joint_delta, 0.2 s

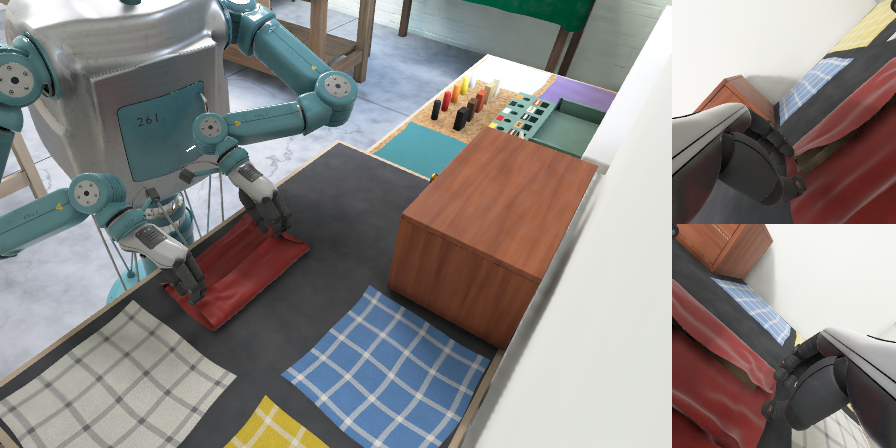R joints 22 43 -31 139 5 -72 46, 483 -189 38, 35 5 -93, 93 13 36, 26, tips 15 26 124, 21 68 125, 4 67 125. L joints 82 13 -101 124 12 -114 109, 457 21 38, 35 4 -93, -93 -11 -36, 26, tips 15 -26 124, 21 -67 125, 4 -67 125. Torso joints 215. Base. Camera 1003 -429 687, -48 57 -67, 73 68 6

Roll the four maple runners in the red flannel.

R561510506497610444466501t500500500i500500500m500501500 L520524541518576534472499t500500500i500500500m500500500
